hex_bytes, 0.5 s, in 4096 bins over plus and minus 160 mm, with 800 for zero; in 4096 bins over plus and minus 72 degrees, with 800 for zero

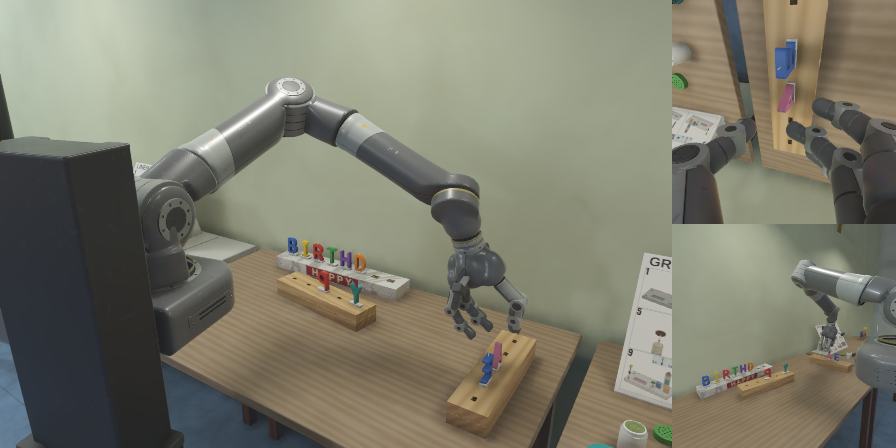R 314 526 920, 33 94 1, -75 26 61, 33, tips 0 -44 176, 30 39 178, 0 12 178, -30 38 178. Camera 680, -1 32 95, 100 2 0

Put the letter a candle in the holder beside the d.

859883998800800800C8A800800800800800800800800800800800800
